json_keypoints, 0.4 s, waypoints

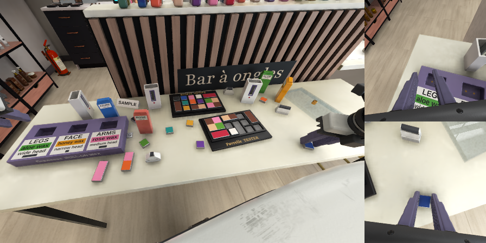R 236 -547 21, 27 -21 -94, -61 -80 0, 28. L 591 352 117, 60 12 -79, 20 -98 0, 35. Base. Camera 144 -28 429, 62 -24 -74, -35 -94 0
{"right": {"points": [202.8, -521.8, 133.9, 250.2, -528.0, 21.2, 221.1, -566.2, 21.3]}, "left": {"points": [519.0, 337.7, 211.5, 596.7, 325.5, 116.8, 585.9, 379.4, 117.0]}, "base": [0.0, 0.0, 0.000]}

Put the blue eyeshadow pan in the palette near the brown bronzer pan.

{"right": {"points": [207.3, -516.2, 160.3, 253.9, -521.6, 47.7, 229.0, -557.9, 47.7]}, "base": [-0.2, 0.0, 0.000]}
